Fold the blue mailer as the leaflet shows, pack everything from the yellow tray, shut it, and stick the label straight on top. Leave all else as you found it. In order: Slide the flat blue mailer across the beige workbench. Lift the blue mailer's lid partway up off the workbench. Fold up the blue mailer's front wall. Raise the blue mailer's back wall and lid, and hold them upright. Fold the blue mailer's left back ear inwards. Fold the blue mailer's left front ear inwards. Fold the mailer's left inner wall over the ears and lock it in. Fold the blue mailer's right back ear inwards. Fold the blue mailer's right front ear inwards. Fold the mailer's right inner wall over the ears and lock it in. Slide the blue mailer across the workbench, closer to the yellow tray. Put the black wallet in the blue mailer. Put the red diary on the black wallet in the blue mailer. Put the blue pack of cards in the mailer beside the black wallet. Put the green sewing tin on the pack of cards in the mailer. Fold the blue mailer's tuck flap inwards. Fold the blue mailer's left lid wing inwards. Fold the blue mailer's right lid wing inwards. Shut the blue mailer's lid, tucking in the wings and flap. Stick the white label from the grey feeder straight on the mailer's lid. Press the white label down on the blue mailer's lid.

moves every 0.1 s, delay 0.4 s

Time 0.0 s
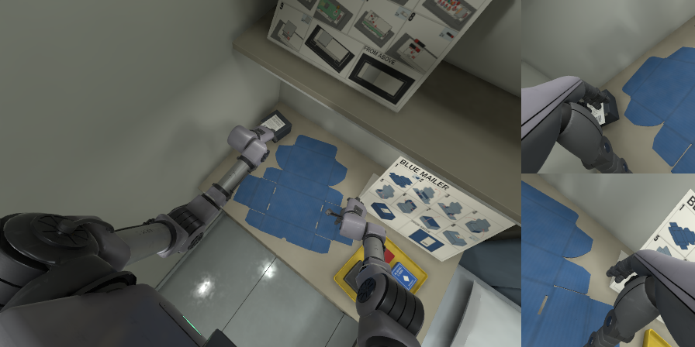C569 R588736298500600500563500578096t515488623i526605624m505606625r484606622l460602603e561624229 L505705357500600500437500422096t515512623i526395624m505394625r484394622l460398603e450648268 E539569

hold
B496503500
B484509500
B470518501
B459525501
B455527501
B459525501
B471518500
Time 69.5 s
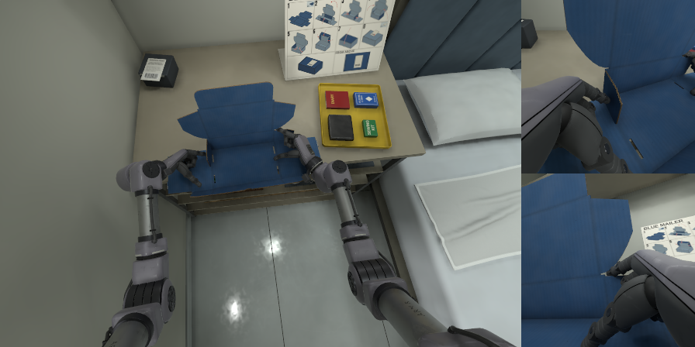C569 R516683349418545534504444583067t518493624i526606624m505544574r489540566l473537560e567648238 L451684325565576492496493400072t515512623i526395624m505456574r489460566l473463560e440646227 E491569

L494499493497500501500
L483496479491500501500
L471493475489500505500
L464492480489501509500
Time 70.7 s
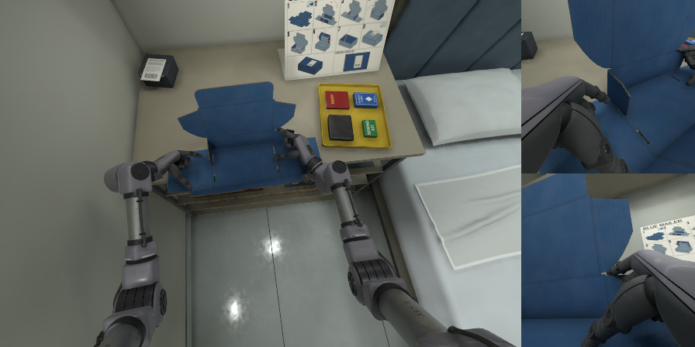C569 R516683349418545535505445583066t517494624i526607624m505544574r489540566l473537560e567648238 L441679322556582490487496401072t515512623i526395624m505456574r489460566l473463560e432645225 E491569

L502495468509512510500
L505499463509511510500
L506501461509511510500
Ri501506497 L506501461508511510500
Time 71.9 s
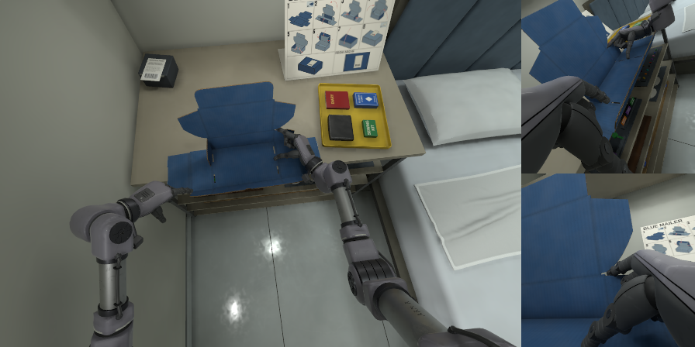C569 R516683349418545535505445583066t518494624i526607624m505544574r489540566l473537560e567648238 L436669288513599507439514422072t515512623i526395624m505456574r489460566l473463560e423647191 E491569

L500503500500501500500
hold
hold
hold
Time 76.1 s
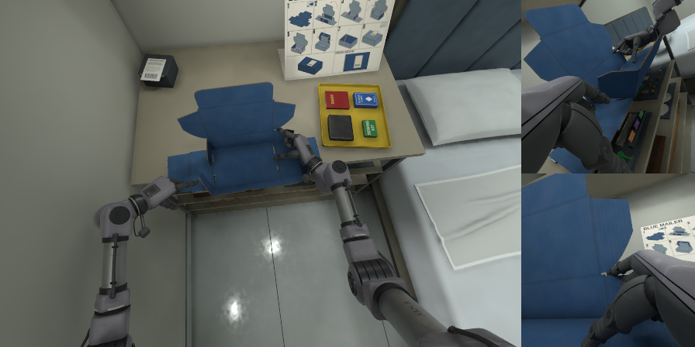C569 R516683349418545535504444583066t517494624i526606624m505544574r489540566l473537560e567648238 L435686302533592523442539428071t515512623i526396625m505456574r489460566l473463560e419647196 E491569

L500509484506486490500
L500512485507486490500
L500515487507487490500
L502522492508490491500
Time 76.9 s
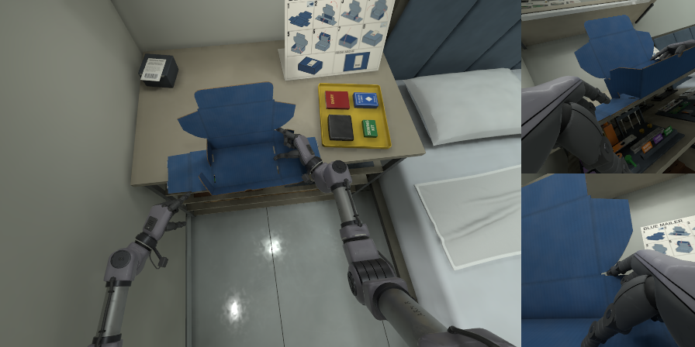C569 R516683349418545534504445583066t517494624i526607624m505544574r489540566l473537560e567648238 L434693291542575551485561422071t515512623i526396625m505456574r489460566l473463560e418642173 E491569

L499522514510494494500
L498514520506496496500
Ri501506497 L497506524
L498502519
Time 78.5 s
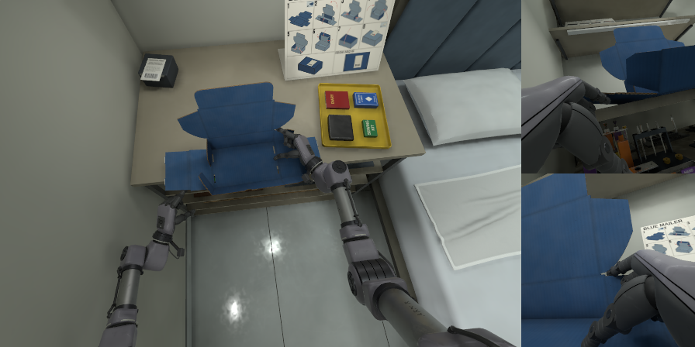C569 R516683349418545535504445583066t517494624i526606624m505544574r489540566l473537560e567648238 L434700302545549574513579440071t515512623i526397625m505456574r489460566l473463560e422647191 E491569

L528481507493496484500i501493497
L531483506495495485500i501495498
L531486505495496487500
L527489503496496488500
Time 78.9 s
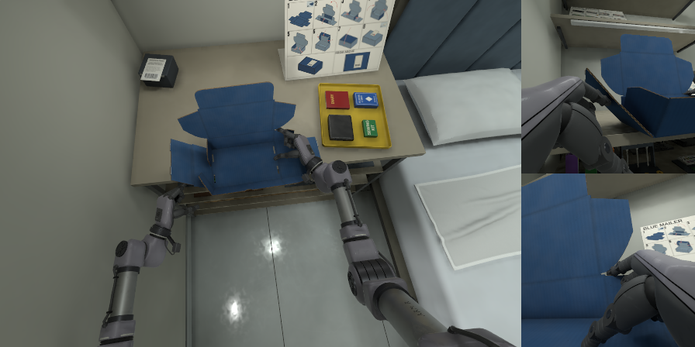C569 R516683349418545535504445583066t517494624i526607624m505544574r489540566l473537560e567648238 L441686304557548567524568431069t515512623i525400626m505456574r489460566l473463560e423647183 E491569

L516493502497498493500
L506498500
L501500500500500500500
hold
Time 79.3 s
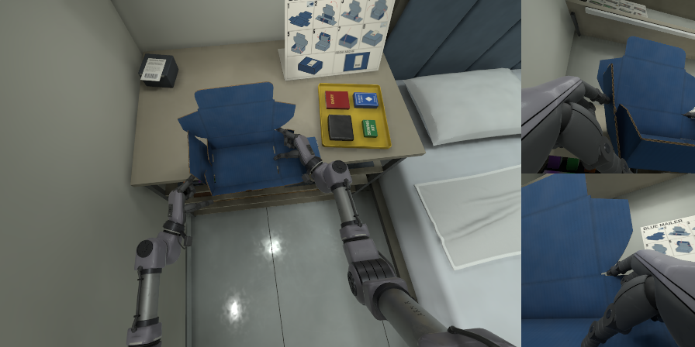C569 R516683349418545534504445583066t517494624i526607624m505544574r489540566l473537560e567648238 L452679307562541567540557428071t515512623i526396625m505456574r489460566l473463560e439650180 E491569

hold
L500500501501499501500t500498500i500501500
L500500502502498502500t500495501i500506501
L501500502502498502500t499492501i499509501
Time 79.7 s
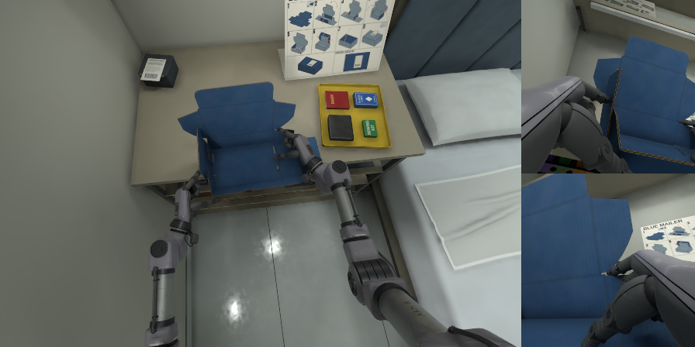C569 R516683349418545535504445583066t517494624i526607624m505544574r489540566l473537560e567648238 L457676308564538567547550427072t515512623i526395624m505456574r489460566l473463560e447650180 E491569

L502500501t499490501i499509500
Ri501506497 L502499501t500489500i499509499
Lt500492500i499509499
L501499501500500501500t500501500i499510500
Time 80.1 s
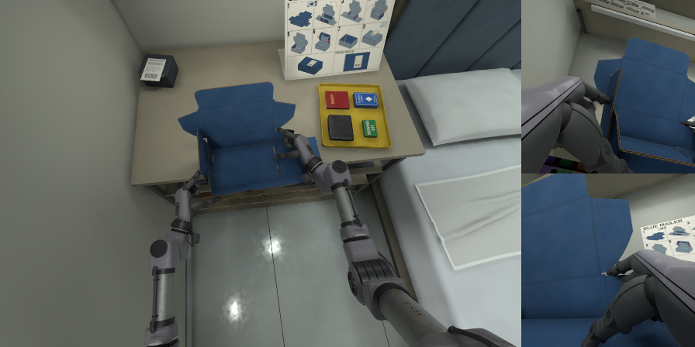C569 R516683349418545535504445583066t517494624i526607624m505544574r489540566l473537560e567648238 L457676308562538569547552429068t516510623i526398625m505456574r489460566l473463560e447650180 E491569

L501499501i499511500
L502499501i499513500
L502499501t501493501i500504501
L502499501500500501500t501484501i500508500m500500498r500500498l500500498
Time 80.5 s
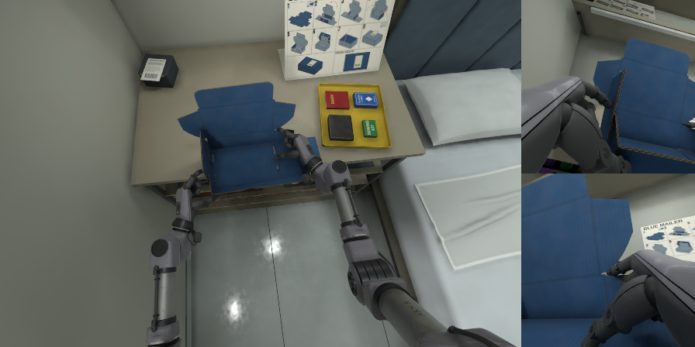C569 R516683349418545534504445583066t517494624i526607624m505544574r489540566l473537560e567648238 L458676309561538570548553430053t515500624i525407625m505456574r489460566l473463560e448651181 E491569

Lt501477500i499514499m500500497r500500497l500500497
L502499501t501480500i499515499m500500497
L502499501500501501500t501483499i499517498m500500497r500500497l500500497
L503500501t500490499i499512499m500500497r500500497
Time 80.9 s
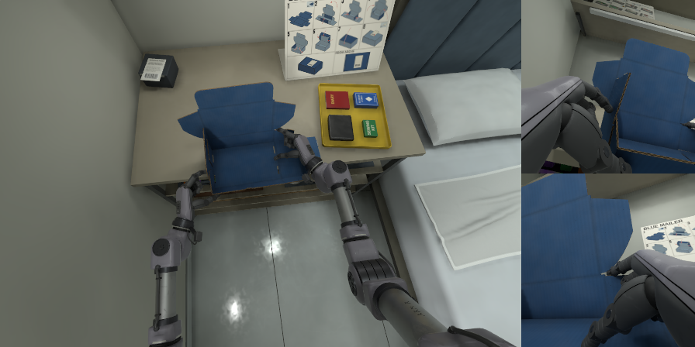C569 R516683349418545534504444583066t517494624i526607624m505544574r489540566l473537560e567648238 L458675309561538570547553430052t514503624i524416625m505456574r489460566l473463560e449651181 E491569

L503500501t500497499i499507499m500500497l500500498
L503500501499500501500t500497499i499508499m500500497r500499498l500499499
L503499501499499501500t500496499i499509499m500500499
L504499501
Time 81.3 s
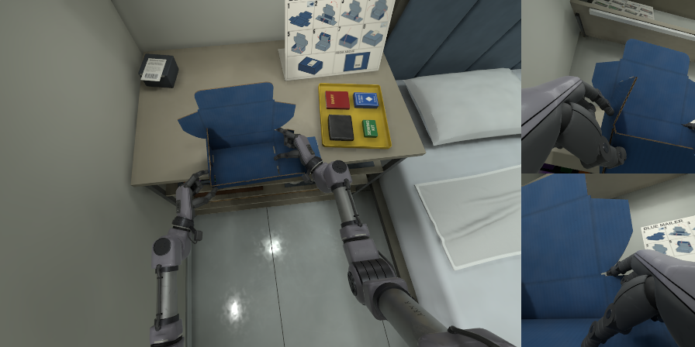C569 R516683349418545534504444583066t517494624i526606624m505544574r489540566l473537560e567648238 L458675310560539570547554430030t515484625i523422626m505456571r489460563l473463557e450651181 E491569

L504499501499499501500l500499499
L503499501t501496500i500506499m500500499r500500499
L503499502t501497500i500504499
L503499502500499501500t501498500i500503500
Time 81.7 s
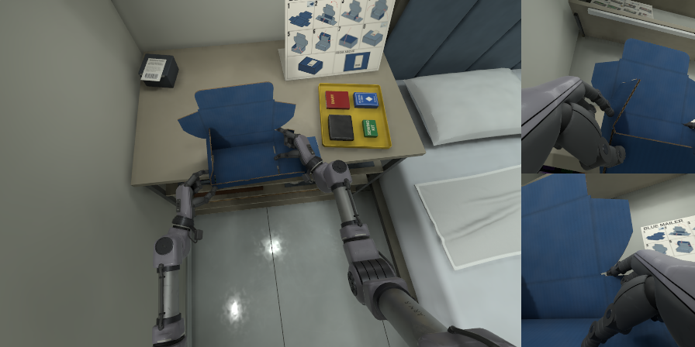C569 R516683349418545534504445583066t517494624i526606624m505544574r489540566l473537560e567648238 L458674310559540570547554430029t515484624i523424625m505456567r488459560l473462555e451651182 E491569

L503499502t501499500i500502500m500500501r500500501l500500501
L504499502500499501500i500501500m500500503r500501502l500500502
L503499502500499501500t501500500r500501503l500501502
L503499502500499501500m500500503r500501503l500501502
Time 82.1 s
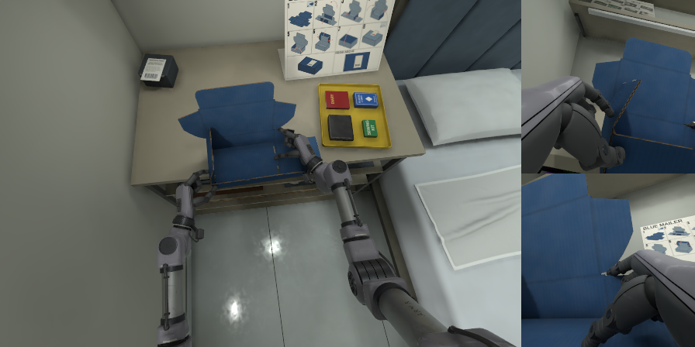C569 R517683349418545534504445583066t517494624i526607624m505544574r489540566l473537560e567648238 L458674311558541571547554430029t514485624i523425625m505456567r488459559l473461554e454651182 E491569

Ri501506497 L503498502500499501500m500500502
L503498502500498502500i500500501m500500502r500500502l500500502
hold
L503499502500498501500t501496500i500502500
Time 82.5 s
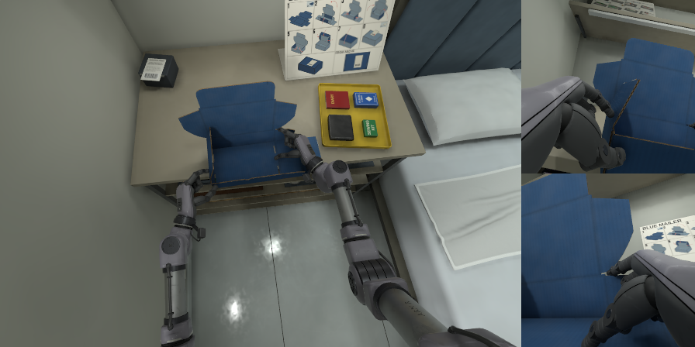C569 R517683349418545535505445583066t517495624i526607624m505544574r489540566l473537560e567648238 L458673311556542572548554431030t514486624i523425625m505456569r489459561l473461555e456651182 E491569

L503499502500498501500m500500499r500500499l500500499
L503498502500498501500t501497500i500502499
L503498502500498501500i500501500
L503499502500498501500i500502500
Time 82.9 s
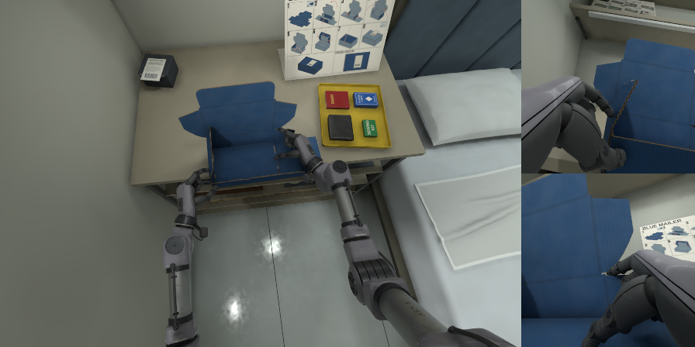C569 R517683349418545535505445583066t517495624i526607624m505544574r489540566l473537560e567648238 L459673312553543573549555432032t514487624i523424626m505456571r489460564l473462558e459650182 E491569

Lt502494500i500504500
Lt502493500i500505499m500500498r500499498l500499498
Lm500500497
Lt502495500i500503500r500499498
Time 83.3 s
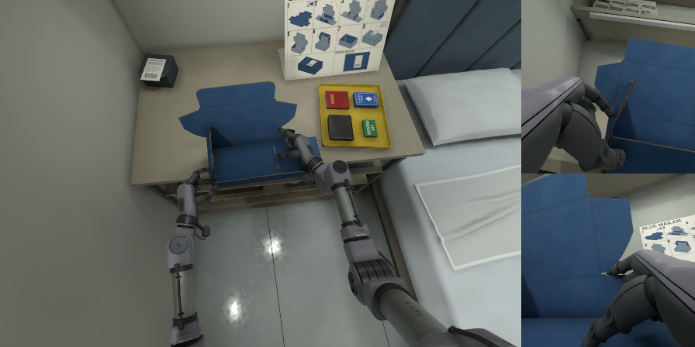C569 R517683349418545535505445583066t517495624i526607624m505544574r489540566l473537560e567648238 L459672312551543575550556434032t514488624i523425625m505456571r489460563l473462557e462650182 E491569

Lt501496500m500500499
Lm500500501r500500501l500500501
L503500502500504501500t501493500i499506499
L504500503499510502500
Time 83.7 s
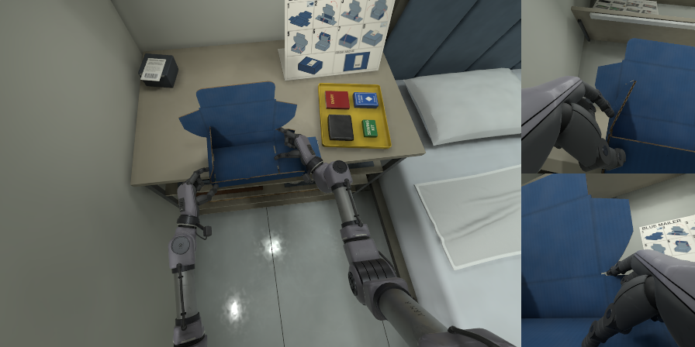C569 R517683349418545535505445583066t517495624i526607624m505544574r489540566l473537560e567648238 L459672312549544575551556434031t514487624i523425625m505456569r489459561l473461555e463650182 E491569

Ri500505497 L505500505498515502500
L505501505497517502500t502493499r500500499
L505501505495517501500
L505501504492515501500
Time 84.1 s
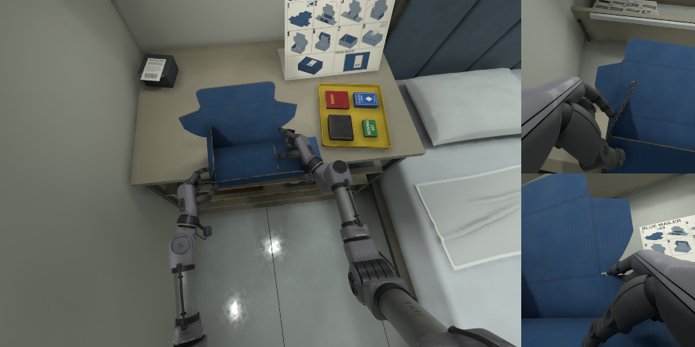C569 R517683349418545535505445583066t517495624i526607624m505544574r489540566l473537560e567648238 L459672312550544575550556434030t514486624i523425626m505456568r488459561l473461555e463650182 E491569

L504502504490514501500
L504503504489514501500
L503503503487512502500
L503503503485509504500t501492500i499508499l500500499
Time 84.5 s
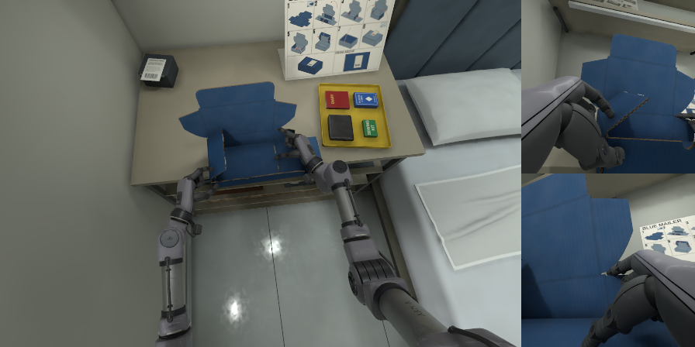C569 R517683349418545535505445583066t517495624i526607624m505544574r489540566l473537560e567648238 L461673313563548561533554423028t514484624i523427625m505456569r488459561l473461556e453651186 E491569

L502503502485507504500t501491499i499509498m500500499
L501503502487505504500t501490499i499510498m500500498r500500499l500500498
L500503500492503503500t501489498i499511498r500500498
Lt501490498m500500497l500500498
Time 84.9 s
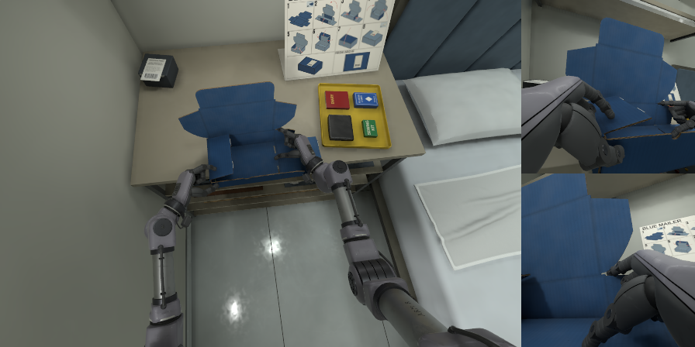C569 R517683349418545535505445583066t517495624i526607624m505544574r489540566l473537560e567648238 L462673314572557541517543411025t515483624i523428625m505456569r488459561l473461556e448652193 E491569

Lt501493499i500506499r500499497l500499498
L500501499499500500500t501496500m500500497
Li500503500m500499498r500499498l500499498
Lt500497500i500502500l500500499
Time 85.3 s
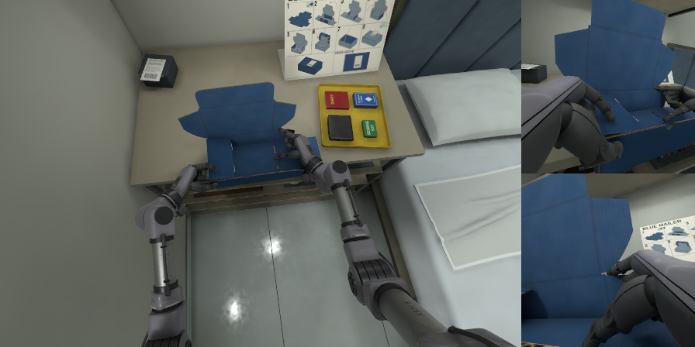C569 R517683349418545535505445583066t517494624i526607624m505544574r489540566l473537560e567648238 L462674314571566526509528404016t515477624i522434624m505456567r488459560l473461554e449652200 E491569

Lt500497500m500499500l500500501
L501501500499502503500t500499500i500499500m500500502r500501502l500501502
L501502501498504507500t500503500i500494501m500500506r500501505l500501504
L502502503498506510500t500507500i501489501m500500506r500503507l501502506
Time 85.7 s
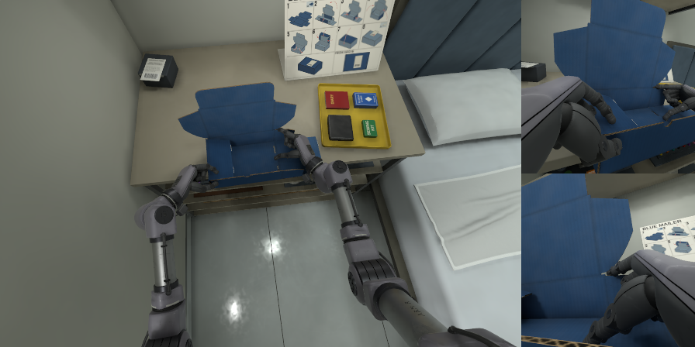C569 R517683349418545535505445583066t517495624i526607624m505544574r489540566l473537560e567648238 L462674314571566525508527404012t515474624i522438624m505456564r488458557l472460552e449652200 E491569

L502502504498508512500t500507500i501489501m500500506r500502507l500502506
L502502504497508513500i501490501m500501505r500501505
L502502504497508513500i501494501m500501504l500500502
L503503502499510513500
